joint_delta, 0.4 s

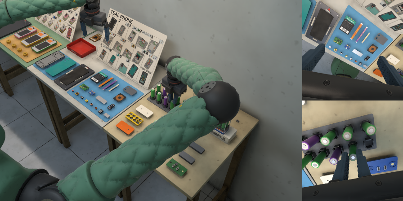R joints -46 138 31 102 119 -61 57, 784 -362 876, 0 0 -100, -36 -93 0, 17. L joints 112 27 -94 83 -72 98 -123, 846 57 1096, 0 0 -100, 0 -100 0, 110. Torso joints 498. Camera -188 -636 1882, 66 26 -71, 37 -93 0

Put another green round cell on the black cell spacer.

R527491514500512462495494 L500500500501500500500500
